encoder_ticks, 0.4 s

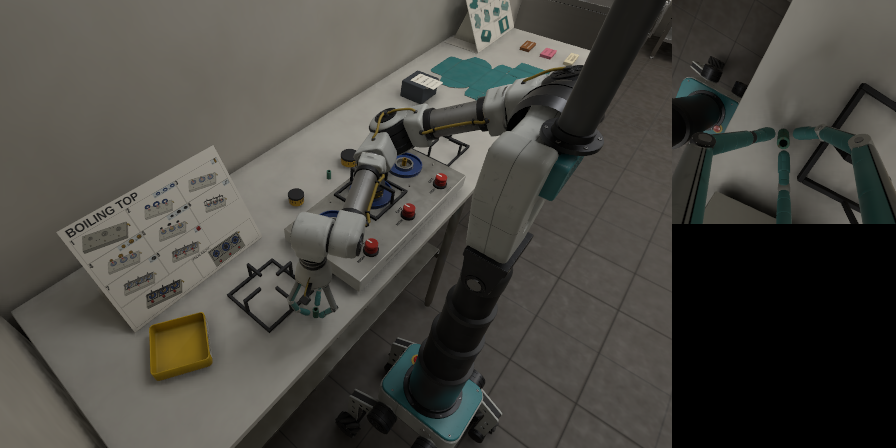R joints 63 -8 -103 103 62 -88 114, 297 243 29, 0 0 -100, 100 0 0, 26, tips 0 -19 199, 17 10 199, -17 10 200. Torso joints 496. Base. Camera -93 636 946, 43 -52 -73, -76 -65 1
2765,1960,877,3219,2749,1045,3350,26,0,-19,199,17,10,199,-17,10,200,496,0,0,2048

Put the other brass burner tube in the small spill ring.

2784,1963,904,3247,2772,1018,3360,29,0,-21,200,19,11,199,-18,11,200,496,0,0,2048
